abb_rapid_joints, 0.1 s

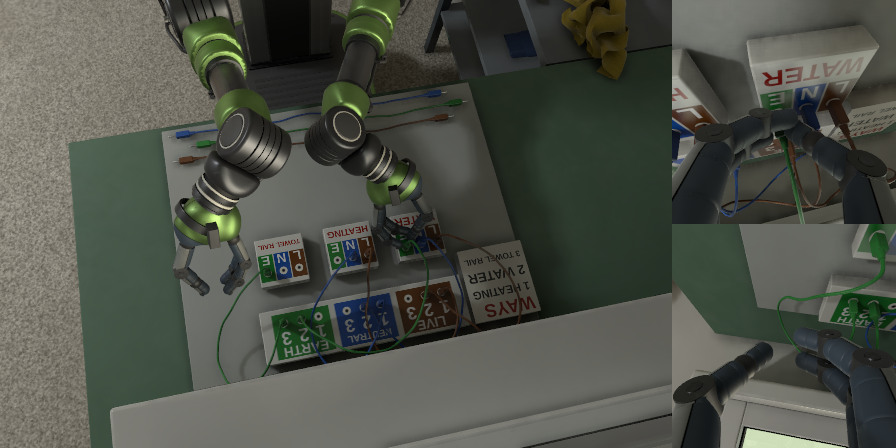R joints -10 25 93 126 84 94, 725 -230 169, 59 -13 -80, -8 97 -22, 18, tips 0 -18 146, 12 17 147, -12 17 147. L joints -27 22 79 116 89 115, 683 94 65, 59 17 -79, 7 96 27, 0, tips 0 9 143, 12 2 140, -12 -16 146. Torso joints 547. Base. Camera 899 -114 992, -27 9 -96, 20 98 4
T_ROB_R: MoveAbsJ [-10.0,24.9,93.3,126.3,83.8,93.6], vmax, fine, tool0;
T_ROB_R: g_MoveTo 17.5;
T_ROB_R: Set_thumb [0.0,-17.9,146.0];
T_ROB_R: Set_index [11.5,16.7,146.8];
T_ROB_R: Set_middle [-11.5,16.6,147.0];
T_ROB_L: MoveAbsJ [-26.7,22.0,79.0,116.4,88.6,115.2], vmax, fine, tool0;
T_ROB_L: g_MoveTo 0.0;
T_ROB_L: Set_thumb [0.0,8.9,143.0];
T_ROB_L: Set_index [11.5,1.9,140.2];
T_ROB_L: Set_middle [-11.5,-15.8,146.4];
Set_torso [546.6];
Set_base [0.0,0.0,0.0];

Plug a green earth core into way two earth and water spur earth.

T_ROB_R: MoveAbsJ [-9.9,24.8,93.4,126.3,83.8,93.6], vmax, fine, tool0;
T_ROB_R: g_MoveTo 17.8;
T_ROB_R: Set_index [11.5,16.6,146.4];
T_ROB_R: Set_middle [-11.5,16.8,146.5];
T_ROB_L: MoveAbsJ [-27.3,21.7,82.3,116.5,90.6,112.0], vmax, fine, tool0;
T_ROB_L: g_MoveTo 15.6;
T_ROB_L: Set_thumb [0.0,16.9,144.7];
T_ROB_L: Set_index [11.5,-14.4,145.6];
T_ROB_L: Set_middle [-11.5,-18.5,146.0];
Set_base [-0.1,0.0,0.0];
